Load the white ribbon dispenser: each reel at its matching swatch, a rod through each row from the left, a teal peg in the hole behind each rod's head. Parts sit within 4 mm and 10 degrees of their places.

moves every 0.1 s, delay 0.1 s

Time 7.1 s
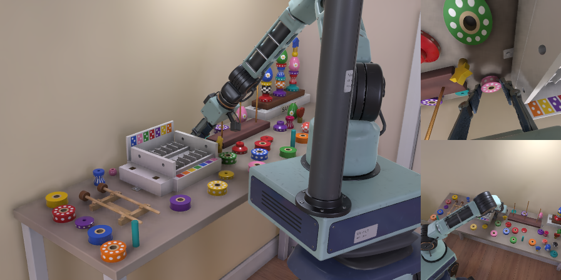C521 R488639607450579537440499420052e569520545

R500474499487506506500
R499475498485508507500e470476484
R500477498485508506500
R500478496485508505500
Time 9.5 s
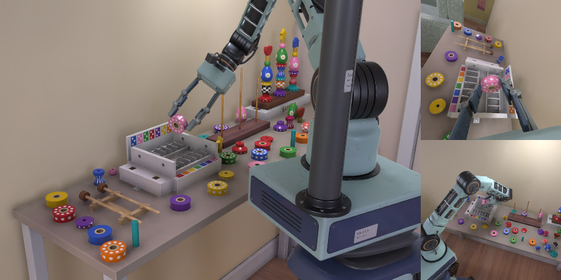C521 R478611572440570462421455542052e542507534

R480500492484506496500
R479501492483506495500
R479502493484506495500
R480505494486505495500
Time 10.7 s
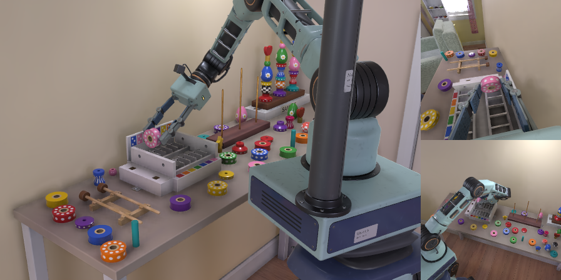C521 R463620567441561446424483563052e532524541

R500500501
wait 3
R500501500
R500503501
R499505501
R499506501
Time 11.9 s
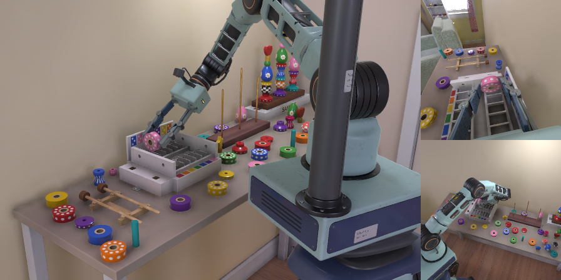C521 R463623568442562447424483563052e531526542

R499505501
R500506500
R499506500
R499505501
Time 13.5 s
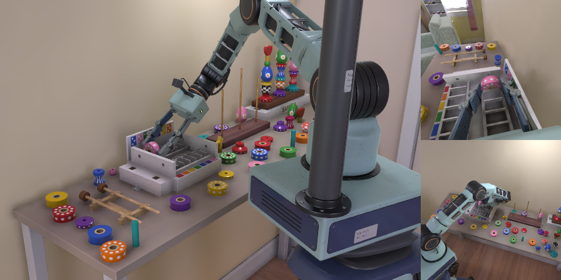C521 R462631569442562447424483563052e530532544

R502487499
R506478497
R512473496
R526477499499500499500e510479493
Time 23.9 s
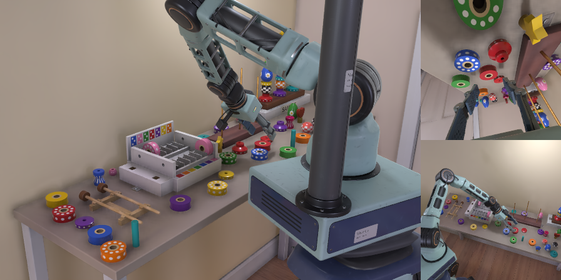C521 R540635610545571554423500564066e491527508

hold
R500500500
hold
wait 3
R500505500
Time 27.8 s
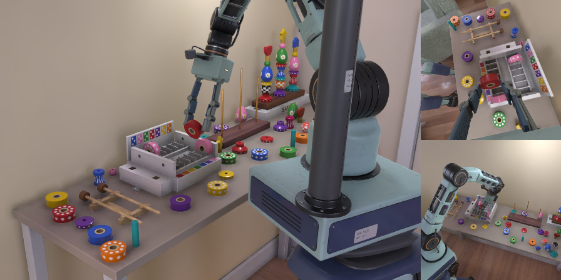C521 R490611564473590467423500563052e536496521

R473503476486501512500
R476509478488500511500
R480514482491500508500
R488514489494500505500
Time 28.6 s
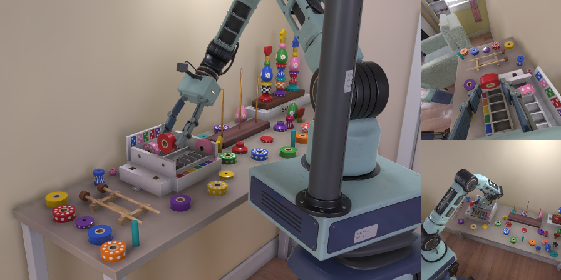C521 R475617550455571446423500564052e536507532

R500501500
hold
hold
hold
R500492500
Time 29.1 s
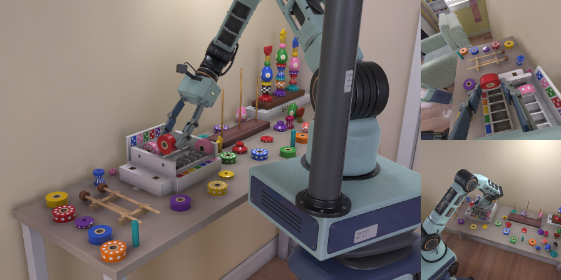C521 R475618550455571446423500564052e536507532

R501485500
R505481501501500499500
R509482503503500498500
R515489504507500494500
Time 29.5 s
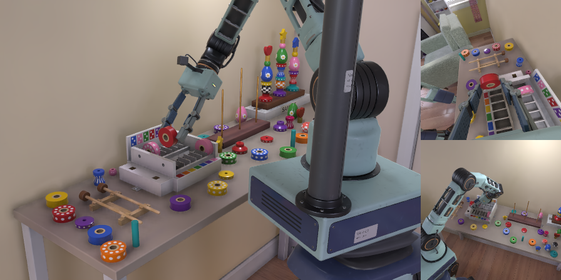C521 R476611550456573447423500564052e537504529

R520498504510499491500
R522504505513499489500
R522507506514500488500
R521508505515500488500
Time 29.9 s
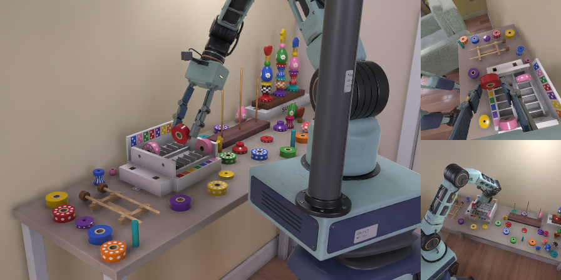C521 R486611553468587463423499564052e537494519

R521508505515500488500
R520508505515500488500
R521509505515500488500
R521510504514500487500
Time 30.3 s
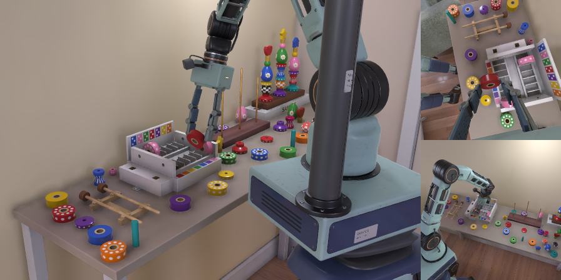C521 R495615555484597484423498563052e535487508

R521510504514500487500
R520510504514500488500
R520511503514500488500
R520511504515500487500
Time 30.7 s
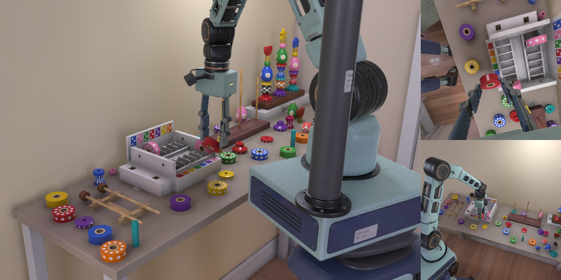C521 R503619557500600503422498563052e531485502

R519511504515500487500
R520512503514500488500
R521513503514500488500
R520513503515500487500
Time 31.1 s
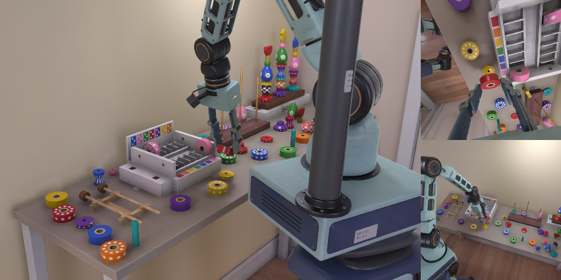C521 R513625559519594527422498562052e517488491

R519513503515501487500
R520514504515501487500
R519515504514500488500
R517516503513500488500
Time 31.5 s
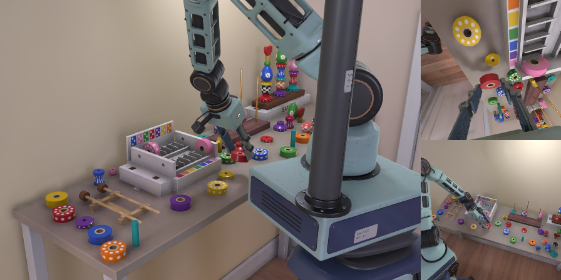C521 R521631560533583544422498562052e499499479

R515516503512500490500
R510514502508500494500
R506511501504500497500
R504508500
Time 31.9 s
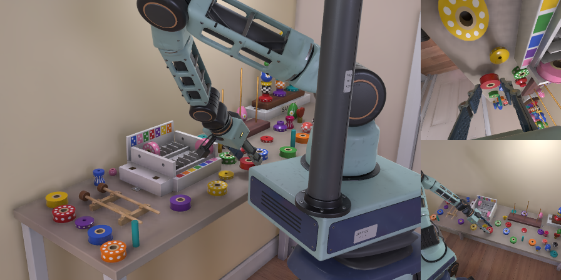C521 R526637562542571556422498562052e481523465

hold
R500502500
R500501500
hold
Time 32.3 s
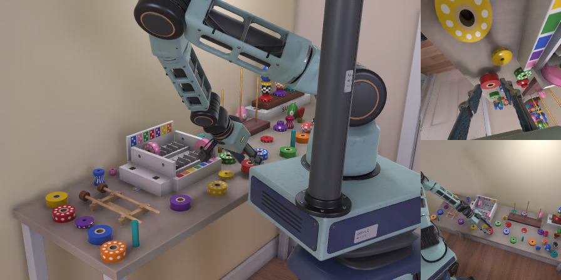C521 R527639562542571556422498562052e480524465

hold
hold
R500505500
R500509500
R500509500
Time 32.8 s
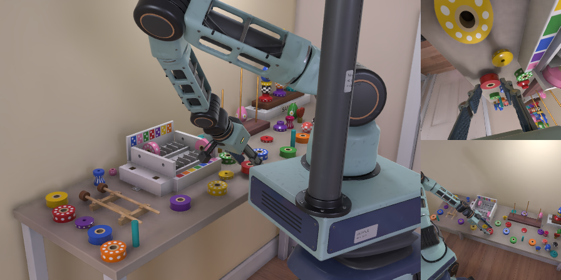C521 R527640562543571556422498562052e480525466

R500506500500500500513
R500503500
hold
hold
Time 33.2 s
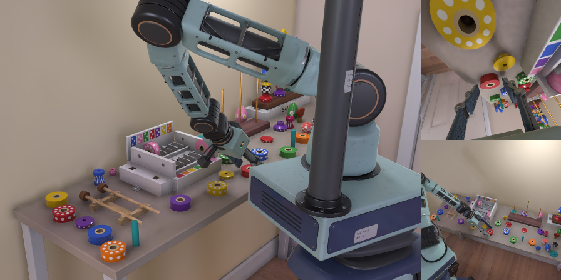C521 R527642562543571556422498562065e479528466

hold
R500496500
R500490500500500499500
R500484500500501499500
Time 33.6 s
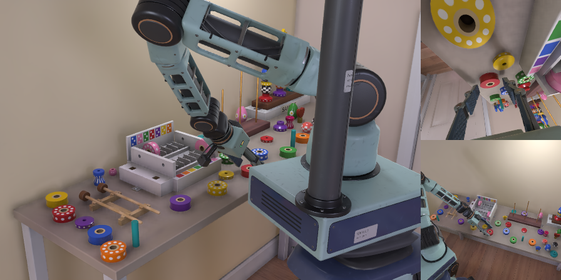C521 R527641562543571556422498562065e479527466

R500482501499502499504
hold
R500500501
R499503500
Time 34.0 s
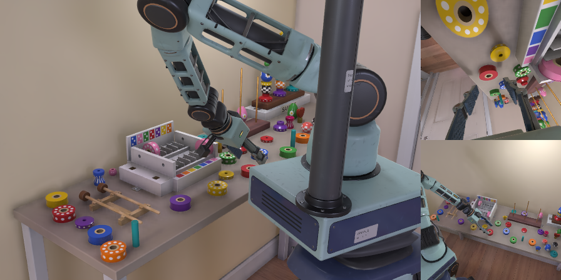C521 R527636562545571555423500563069e482521466

R500502500
hold
hold
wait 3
R500505499
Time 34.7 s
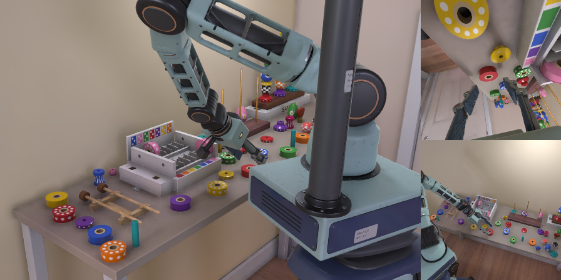C521 R527637562545571555423500563069e481522466

R500510499
R500514499
R500514500
R500511500
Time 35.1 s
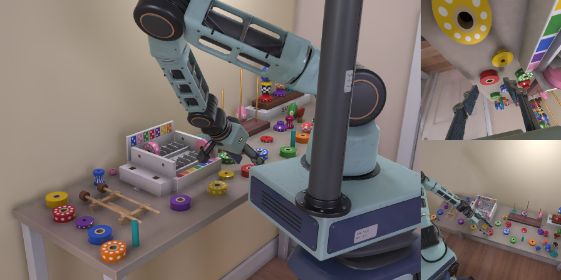C521 R527640562545571555423500563069e480526466

R500507500500500500477
R500504500
hold
hold
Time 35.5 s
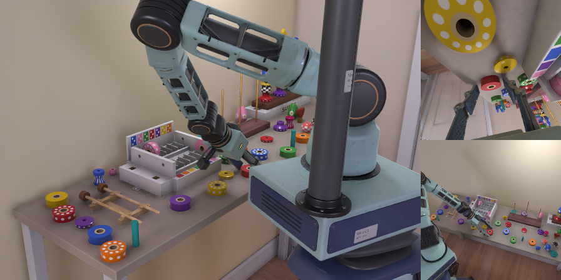C521 R527644562545571555423500564055e478529467

hold
hold
hold
R499493500
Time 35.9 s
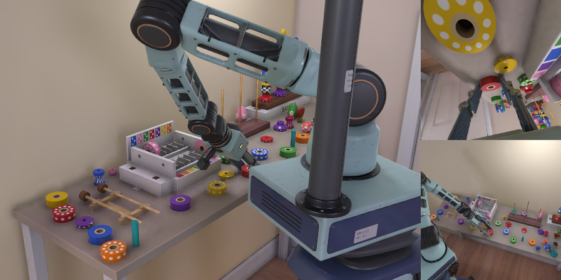C521 R527644562545571555423500564052e478529467

R498487500499500501500
R494482498496501503500
R489481497492501506500e528450522
R485483497489500509500
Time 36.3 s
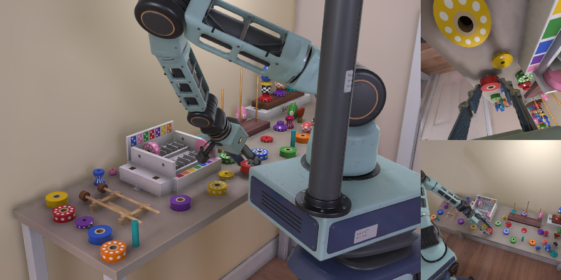C521 R525639561543573553423500564052e482522468

R483486497487500511500
R481487497486500512500
R481488497486500512500
R481489497486500512500
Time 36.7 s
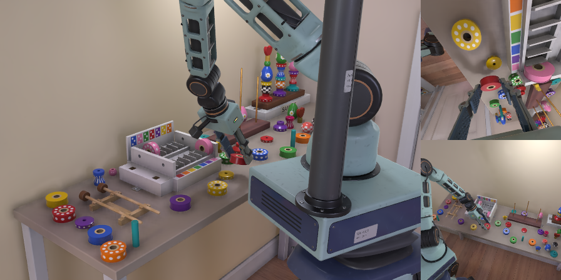C521 R518632559532587538423500564052e500499483

R481490497486500512500
R481491496486500512500
R480492496487500512500
R480492496487500512500
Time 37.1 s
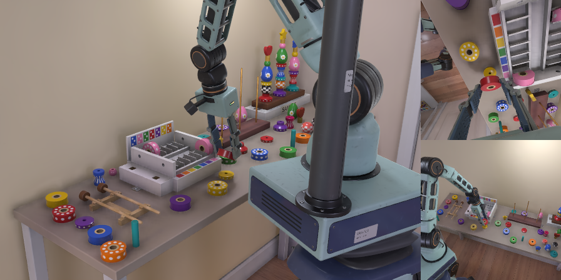C521 R510627558516597519423500564052e520489497

R480492496486500512500
R480493496485500512500
R480494496486500513500
R480494496486500513500
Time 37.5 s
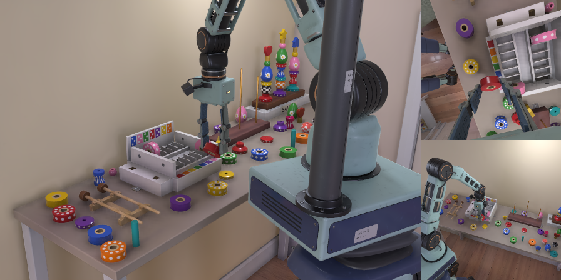C521 R501623556499600498423501564052e531488506

R480494495486500512500
R480494495486500512500
R480494496486501512500
R480494496486500512500
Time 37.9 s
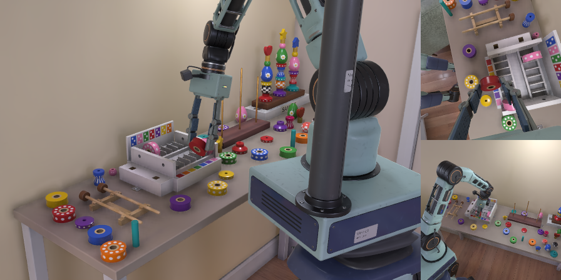C521 R492620554482596478423500563052e537492516

R480494495486500512500
R479495495486500512500
R479497496487500512500
R481499496488501511500
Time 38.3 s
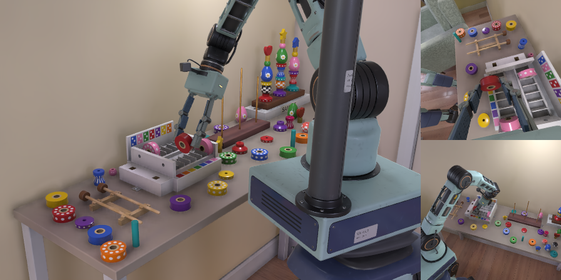C521 R482617552465583456422501563052e540501528

R483501495490501509500
R487504496494500506500
R492506498497500503500
R496505499
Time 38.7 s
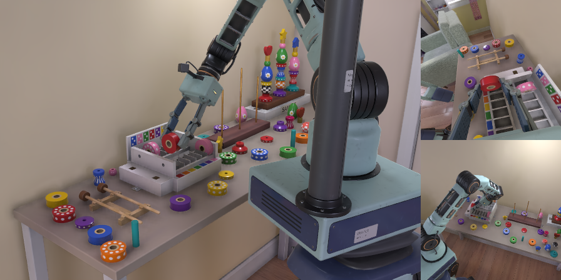C521 R476618550456572446423500563052e541508534

R499503500
hold
R500500500
hold
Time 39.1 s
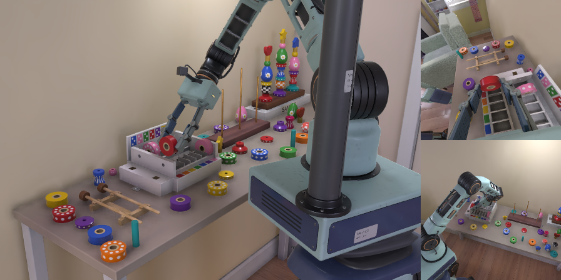C521 R475619550455571446423500564052e541508535

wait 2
R500504500
R500508500
R500515500
R500520500
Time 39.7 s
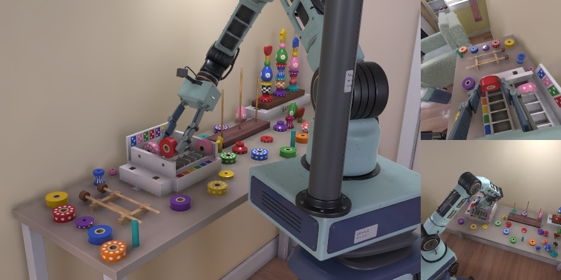C521 R475622550455571446423500564052e540510536

R500520500
R500517500
R500512500
R500507500500501500510
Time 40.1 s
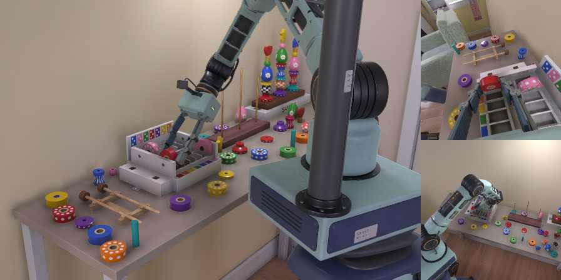C521 R475629550455571446423500564052e539515539

R500503500500500500506
hold
hold
R500499500
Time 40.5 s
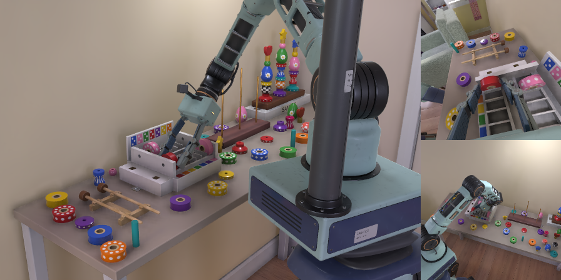C521 R475631550455571446423500564058e539516540

R500493500
R500485500
R499476497e506484491
R498472491500501500500
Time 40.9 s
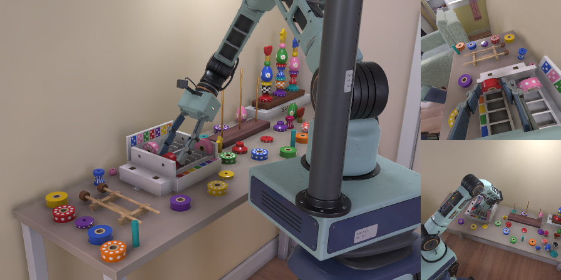C521 R475627550455571446423500564058e540514538

R494478476
R489486461499502501503
R486494453498502502500
R487498452498502502500
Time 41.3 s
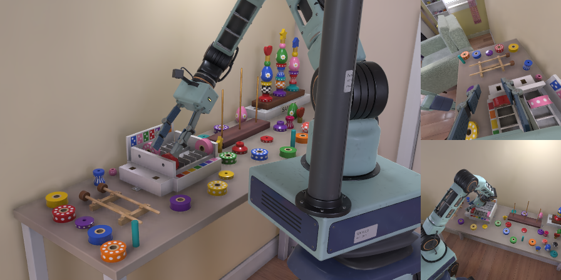C521 R472618537453571447425500566060e542504531

R486502450498503501500
R486503450498503501500
R486504450498502502500
R486505451498502502500
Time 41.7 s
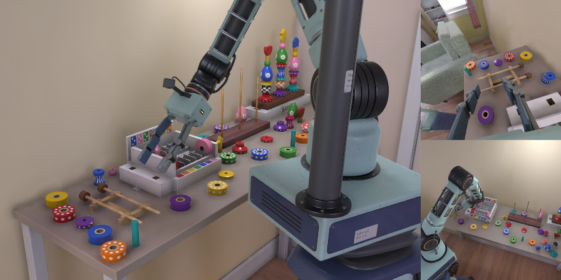C521 R466619515449568447427500569061e541498526

R486505451498502501500
R487505451499502501500
R486508451499503502500
R486510452498503502500
